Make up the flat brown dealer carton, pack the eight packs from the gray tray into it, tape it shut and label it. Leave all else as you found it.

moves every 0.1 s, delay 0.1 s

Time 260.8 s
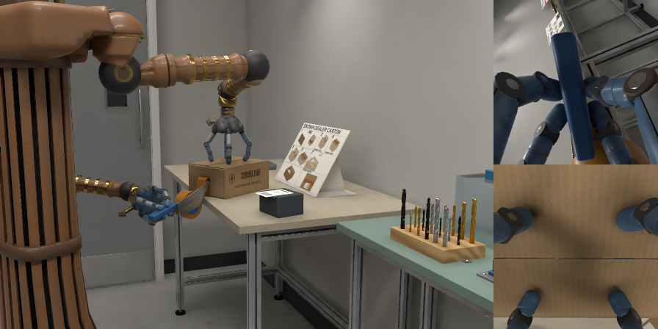C509 R480584795500600500600500509119t500430679i568498678m500570679r427498679e506491695 L423623726564510423463591481025t500522678i522494677m500478677r478505677e277591774

Ri503504501r504502500 L504502505495499506500
Rm500501500 L503502503497499504500
Ri504504501r505502500 L502500502499499502500t500480488m489524486r522483486
Rr505502501
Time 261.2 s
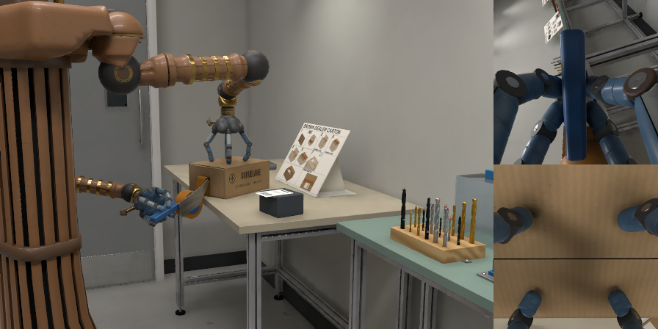C509 R481584795500600500600500508120t500430679i568500678m500570679r428499678e505492696 L424625727563509423457587475025t500522678i524497678m504478677r480503676e279591776

Ri504503501
Rr506502501 L500498502
Ri504503501m499500501 L501494502m487524486
Rr506502501 L502489503500500499500
Ri504503501 L502486503501501499500
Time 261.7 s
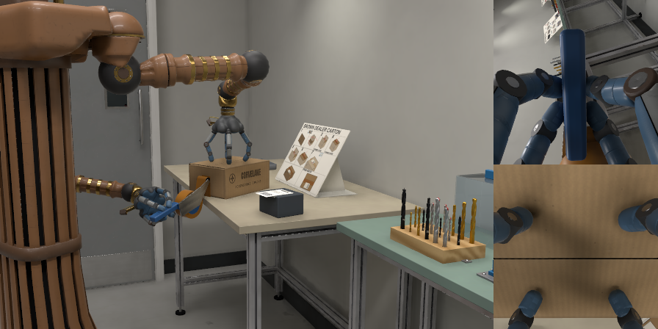C509 R481584795500600500600500508120t500430679i570501679m500570679r429500679e505492696 L424624727563509423457587475025t500522678i524497678m504478677r480503676e279591776

L502486503501501499500
Ri503502501r505501501 L502486503
Rm499499500 L502487503500500499500t501479488m486523486
L502492503
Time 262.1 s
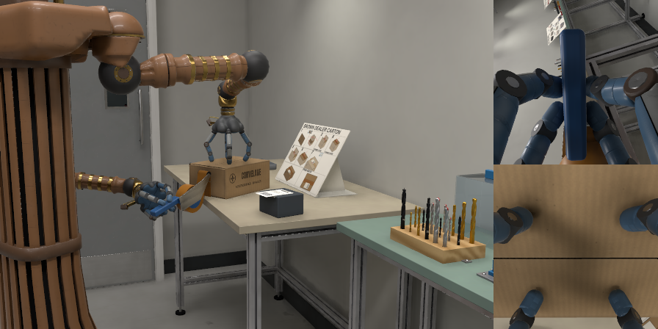C509 R481584795500600500600500508120t500430679i570501679m500570679r430500679e505492696 L425618728562509422458588477025t500522678i524497678m504478677r480503676e280590778

Rr505501500 L501496502
Ri503501501m499499500 Lt501479488m485524485
Lt501479487
L500496501t501479487m484523485
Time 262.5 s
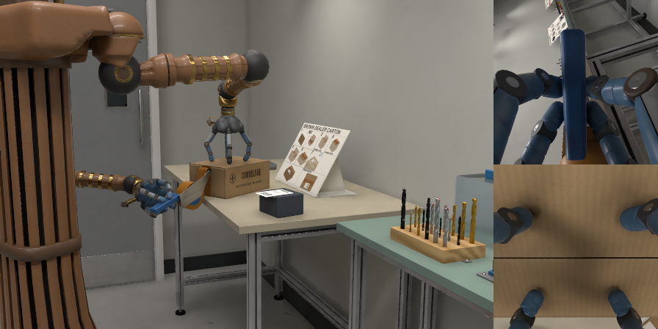C509 R481584795500600500600500508120t500430679i570501679m500570679r430500679e505492696 L425616728562509422458588477025t500522678i524497678m504477677r480503676e280590779

Ri502501501 L497482497500500500500t501479487
L494466493499500500500t501479487e492489511
L492458491496500502500t501479488r522482486e491487514
Ri502500500 L492456491493501504500t501479488e493488513
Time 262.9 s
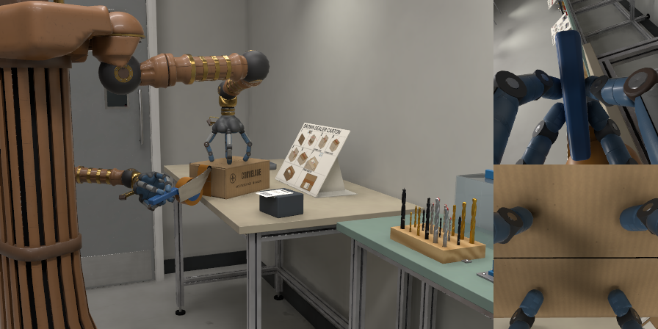C509 R481584795500600500600500508120t500430679i570501679m500570679r430500679e505492696 L423607726561508421457587476025t500522678i523495678m501478677r479505677e278587781

L494456493490500506500t501479488m488523486e496489513
L496456495488500509500t501480487r524480484
L499457498487500510500t501480487
Rm499500500 L501459501486500510500
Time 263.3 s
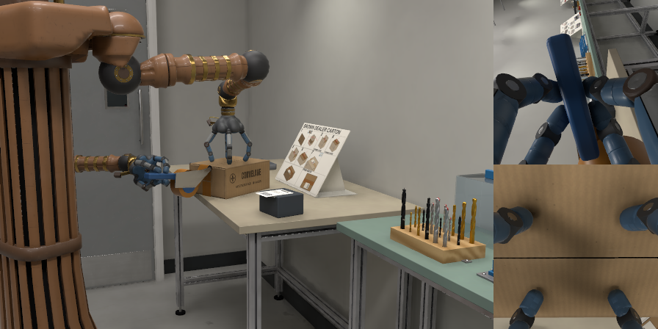C509 R481584795500600500600500508120t500430679i570500679m500570679r430500679e505491696 L421587724560503420446575462024t500521678i521492677m497478677r477507677e275581788

L503459503486500510500t501480488m493522486
L505460506486500511500e508489517
L507462508486500511500e510488518
Ri501500501 L510464510486500511500t501480488m494523486e510490516
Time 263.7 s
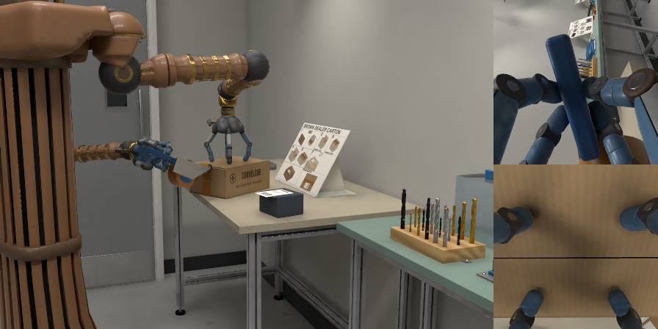C509 R481584795500600500600500508120t500430679i570500679m500570679r430500679e505491696 L423570726560497420434554448024t500521678i520492677m496478677r477507677e277576796

L511465512486500510500e512491514
L513466514486499510500e512491514
L514469516486499511500e512491514
Rm500500499 L515471517486499511500e513491513
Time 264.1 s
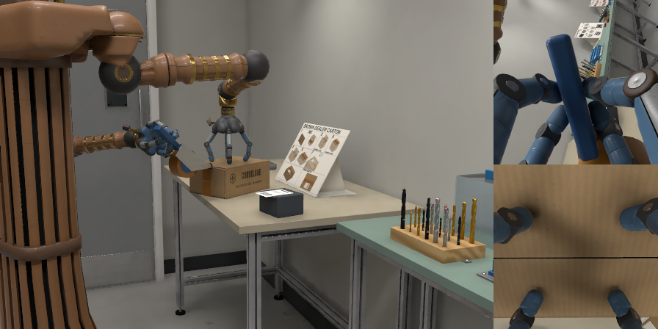C509 R481584795500600500600500508120t500430679i570500679m500570679r430500679e505491696 L428554732561491422426528439024t500521678i521492677m497478677r477507677e282569804

L516474517487499510500m495523486r525479484e513495509
Rr505500501 L516476517487499509500e513503503
Rm500500501 L516478518487500509500e513506500
L516480518488500510500e513507498
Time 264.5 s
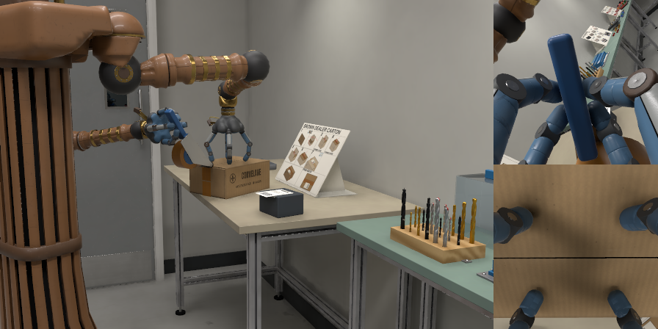C509 R481584795500600500600500508119t500430679i570500679m500569678r430500679e505491696 L435543740564486424424501436024t500521678i521493677m498478677r477506677e288566809

L516481517488499510500e513506499
Rr505500500 L514483516489499508500e512507498
Ri500500501 L509489510493499504500e508506497
Rm501500500 L503496503498499501500e503504497
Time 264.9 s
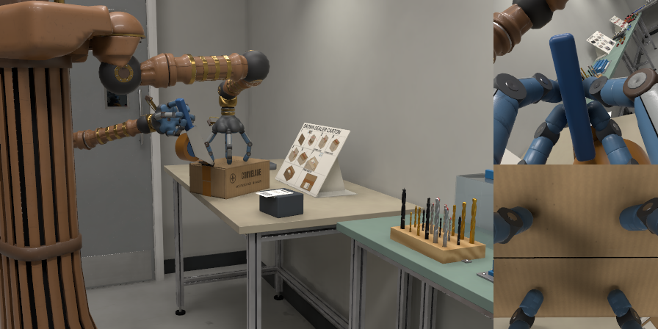C509 R481584795500600500600500508119t500430679i570500679m499570679r430500679e505491696 L442536748566482427425479437024t500521677i521493677m499477677r478505677e293568810

Le501503498
hold
L500499499500500500500
hold
L500500499499500501500
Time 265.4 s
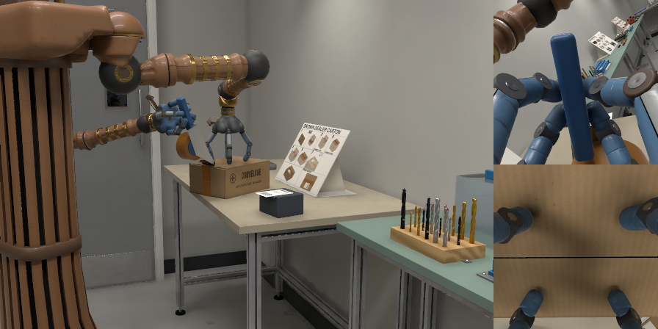C509 R481584795500600500600500508119t500430679i570500679m500569679r430500679e505491696 L442535748566482427425478437024t500521677i521493677m499477677r478505677e294568809

L501500500499499503500
Rm501501499 L500501500497499505500
L498503498495500507500m494524486
Ri499500500m500501500r505501501 L497505496492501509500
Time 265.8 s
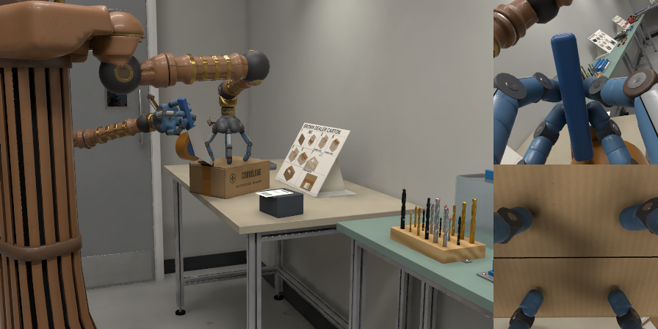C509 R481584795500600500600500508119t500430679i570500679m500569679r430500679e506491696 L442536749568483428427473437024t500521678i522494677m500477677r478504677e293567810

L496507495490502510500e496504496
Rm499500501 L497506495492501508500m489525485e497508493
L499504498496500505500m485526484r521485486e499504496
Rm500499500 L503498503501500500500e503500501
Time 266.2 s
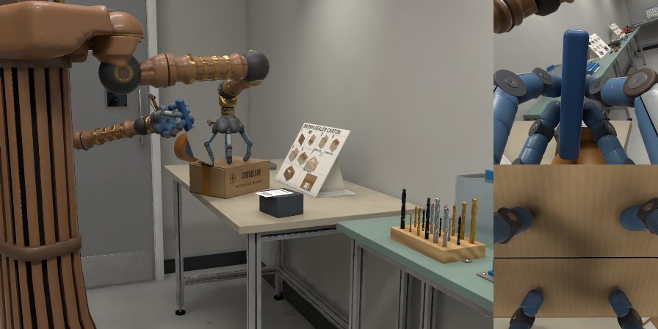C509 R481584795500600500600500508121t500430679i570500679m500571679r430500679e505492696 L440538746568483429430457443025t500521677i525497679m507476678r481500675e291568809

L507490507506499495500e509498505
Rr505500500 L509484509509498492500e513497506
L510482510510498490500e514497506
Rm500499500 L510487510507499493500t501481488m485526484r521484486e513499504
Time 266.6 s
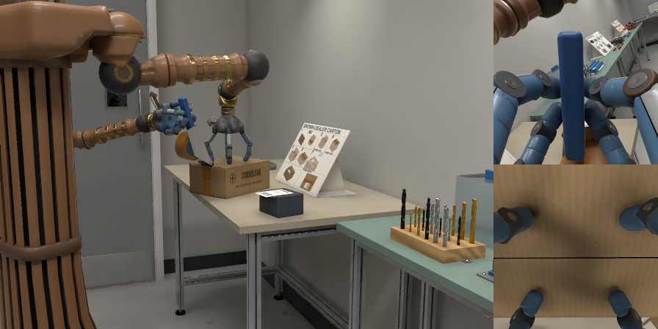C509 R481584795500600500600500508120t500430679i570500679m500570679r430500679e505491696 L443535749569484429429464440025t500521677i524495678m504476678r480502676e293567810

L509497509e510502501
R501506498 L506505507498500501500e505504499
R502504497i499500501 L502509502495500504500e501504498
R507501496501500501500 L498511497494501506500
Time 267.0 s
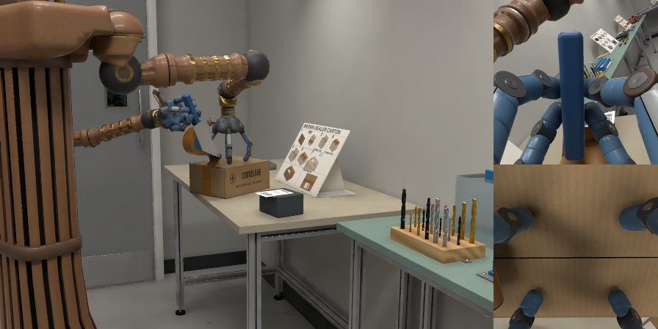C509 R481584795500600500600500508120t500430679i570500679m500570679r430500679e505491696 L447533754568484429428470438025t500520677i524495678m503476678r480502676e297567811

R514497495503500503500 L495512493493501507500
R523494495505500506500e510507479 L495510492494501507500t501481489m484526483
R532493494507500508500r499501500e512510473 L498506495t501480488m482526483r521485486
R540496495509500511500i500500499m500501500r496500500e513519469 Lt502480489m479526483r520486487
